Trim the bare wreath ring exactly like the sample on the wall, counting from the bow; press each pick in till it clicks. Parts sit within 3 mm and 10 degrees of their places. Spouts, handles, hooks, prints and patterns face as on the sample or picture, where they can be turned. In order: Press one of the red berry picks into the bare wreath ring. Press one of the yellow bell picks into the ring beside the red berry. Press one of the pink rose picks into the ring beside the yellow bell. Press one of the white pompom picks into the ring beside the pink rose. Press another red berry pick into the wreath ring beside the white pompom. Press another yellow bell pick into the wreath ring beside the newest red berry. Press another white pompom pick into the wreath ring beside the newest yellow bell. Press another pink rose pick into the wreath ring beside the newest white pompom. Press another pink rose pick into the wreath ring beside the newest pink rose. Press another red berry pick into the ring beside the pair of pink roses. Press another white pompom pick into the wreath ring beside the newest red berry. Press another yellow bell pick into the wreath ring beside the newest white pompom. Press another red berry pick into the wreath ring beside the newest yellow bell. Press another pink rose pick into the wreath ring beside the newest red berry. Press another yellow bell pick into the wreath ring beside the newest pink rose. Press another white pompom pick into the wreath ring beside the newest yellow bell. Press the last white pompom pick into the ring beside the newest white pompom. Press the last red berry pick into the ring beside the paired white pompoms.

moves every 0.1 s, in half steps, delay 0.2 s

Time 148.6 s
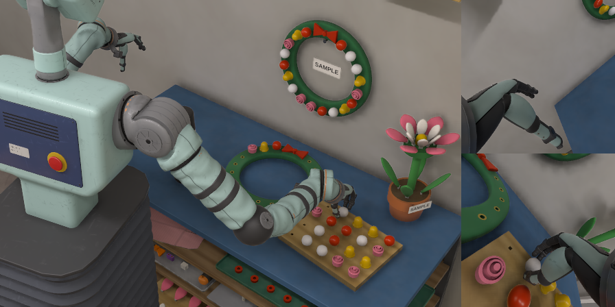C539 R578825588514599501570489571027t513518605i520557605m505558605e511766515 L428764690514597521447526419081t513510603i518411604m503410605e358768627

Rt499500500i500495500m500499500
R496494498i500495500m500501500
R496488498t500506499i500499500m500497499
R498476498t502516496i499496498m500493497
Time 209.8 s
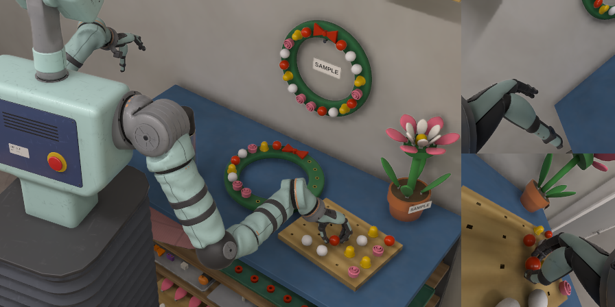C539 R568825561512599491599489507024t513519605i520556606m505556606e491776506 L428764689514597521447526419081t513510603i518411604m503410605e358768626

R498478500t502519495i499492497m499493496
R496466500t502523492i499489496m499490495
R488452506500494500500t502522493
R476440517500488500500i498488496m500490496e502494488
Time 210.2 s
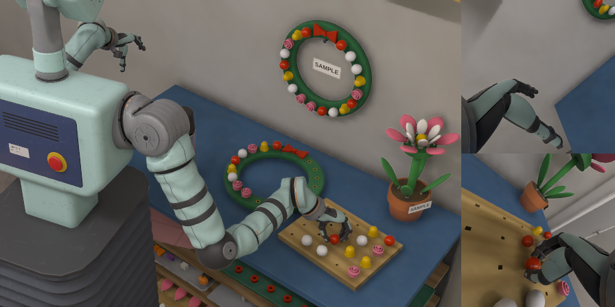C539 R568822561512599491599489507021t513521604i520555605m505554605e491776506 L428764689514597521447526419081t513510603i518411604m503410605e358768626

R455446533500486500500e494500496
R433462550500484500500
R424478560500482500500
R422488562500482500500
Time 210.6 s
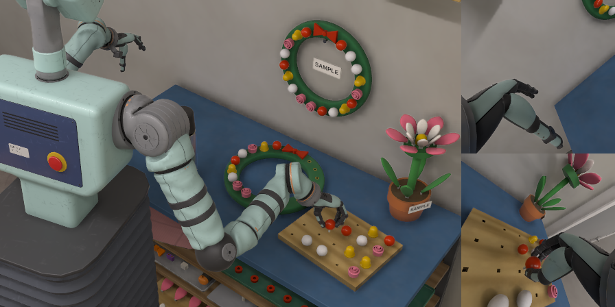C539 R561812566512599493598489516020t513522604i520555605m505554605e489776505 L428764689514597521447526419081t513510603i518411604m503410605e358768626

R420492562500482500500e477516523
R422496562500482500500e479514523
R422498562500482502500e479514527
R422500562500482502500e477512529
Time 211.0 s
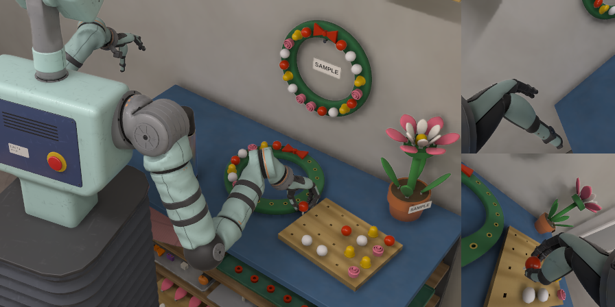C539 R544809580514599494595488530020t513522604i520555605m505554605e483780510 L428764690514597521447526419081t513510603i518411604m503410605e358768626

R422506562502482500500e477512529
R424510560502482500500e481510529
R439518548500484500500e489506520
R457524533500486500500e498502512
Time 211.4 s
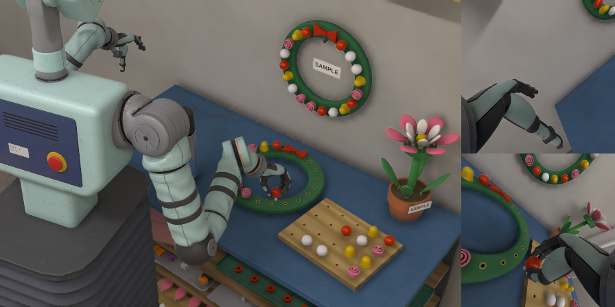C539 R527811595514599496590488542020t513522604i520555605m505554605e478782516 L428764690514597521447526419081t513510603i518411604m503410605e358768626

R476524515
R492518502500496502500
hold
hold
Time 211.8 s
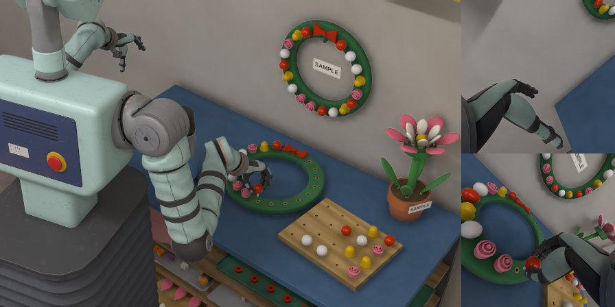C539 R519816601515599497586489550020t513522604i520555605m505554605e477783517 L427764690515597521447526419081t513510603i518411604m503410605e358768626

hold
hold
Rt501521493
hold
hold
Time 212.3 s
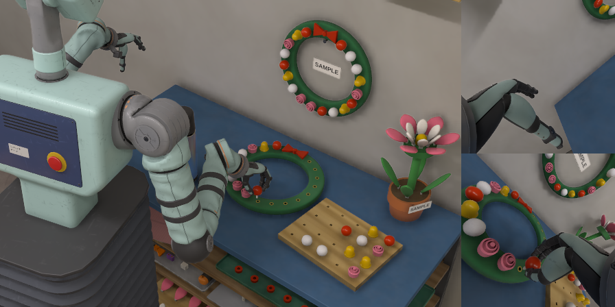C539 R519817601514599497586489550020t513522604i520555605m505554605e477783517 L428764690515597521447526419081t513510603i518411604m503410605e358768626

R500504502
R500510504
R500512502
R500510500
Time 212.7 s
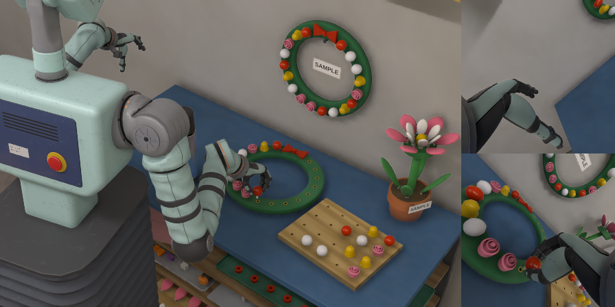C539 R519818601514599497586489550020t513522604i520555605m505554605e478783518 L428764690515597521447526419081t513510603i518411604m503410605e358768626

R502508498
R504506498
R502508498
R498508498
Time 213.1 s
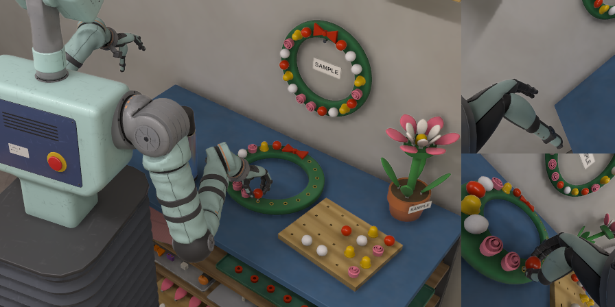C539 R520821601514599497586489550020t512522604i520555605m505554605e478783518 L428764690515597521447526419081t513510603i518411604m503410605e358768626

hold
hold
hold
R498500500t503531487i498483494m500485494
